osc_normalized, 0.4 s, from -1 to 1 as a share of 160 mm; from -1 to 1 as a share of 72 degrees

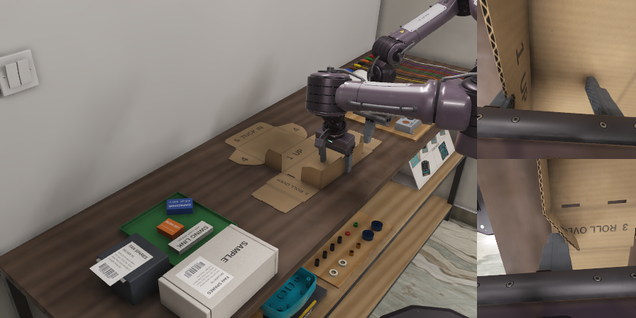R 433 -147 61, 1 16 -99, 100 -8 -1, 0. L 473 -22 16, -1 -21 -98, 100 -7 0, 79. Base. Camera -77 1151 823, 53 -66 -53, -79 -62 -1

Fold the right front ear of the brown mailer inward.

[0.190, 0.191, -0.005, 0.105, -0.012, -0.004, 1.00, 0.000, 0.000, 0.000, 0.000, 0.000, 0.000, -0.45, 0.000, 0.000, 0.000]
